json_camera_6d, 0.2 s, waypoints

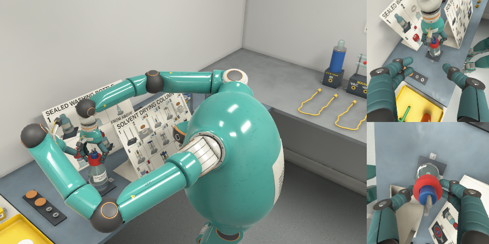R -352 145 1554, 1 83 55, -94 -18 29, 46, tips 0 -33 145, 12 30 146, -12 29 146. L -402 93 1309, 5 23 97, 95 29 -12, 59, tips 0 39 145, 12 -37 146, -12 -37 146. Base. Camera 1145, 0 -83 -56
{"right": {"position": [-0.352, 0.145, 1.554], "rotation": [-0.346, 0.521, -0.780, -0.938, -0.183, 0.293], "gripper": 0.046, "thumb": [0.000, -0.033, 0.145], "index": [0.012, 0.030, 0.146], "middle": [-0.012, 0.029, 0.146]}, "left": {"position": [-0.402, 0.093, 1.309], "rotation": [0.312, -0.928, 0.204, 0.949, 0.294, -0.115], "gripper": 0.059, "thumb": [0.000, 0.039, 0.145], "index": [0.012, -0.037, 0.146], "middle": [-0.012, -0.037, 0.146]}, "base": [0.000, 0.000, 0.000]}

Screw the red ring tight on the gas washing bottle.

{"right": {"position": [-0.354, 0.145, 1.554], "rotation": [-0.747, 0.376, -0.549, -0.665, -0.410, 0.624], "gripper": 0.030, "thumb": [0.000, -0.010, 0.139], "index": [0.012, 0.014, 0.142], "middle": [-0.012, 0.013, 0.142]}, "left": {"position": [-0.402, 0.094, 1.310], "rotation": [0.312, -0.928, 0.204, 0.949, 0.294, -0.116], "gripper": 0.059, "thumb": [0.000, 0.039, 0.145], "index": [0.012, -0.037, 0.146], "middle": [-0.012, -0.037, 0.147]}, "base": [0.000, 0.000, 0.000]}
